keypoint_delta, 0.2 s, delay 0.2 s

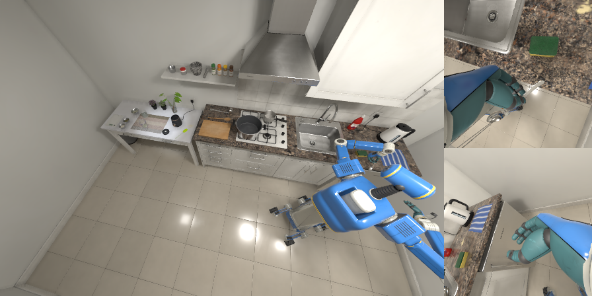R 1520 1320 269, -15 28 95, 86 51 -2, 26, tips 15 26 125, 24 67 126, 6 68 125. L 1437 1297 641, 52 74 -43, 53 -67 -52, 0, tips 14 -41 124, 24 -54 125, 4 -53 126. Base. Camera 1569, -2 85 53, 100 2 0

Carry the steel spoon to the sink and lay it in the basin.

R497499499497497500505501500t500500500i500500500m500500500 L497499499501499501501499501t501481492i499507497m500510495 B528502500
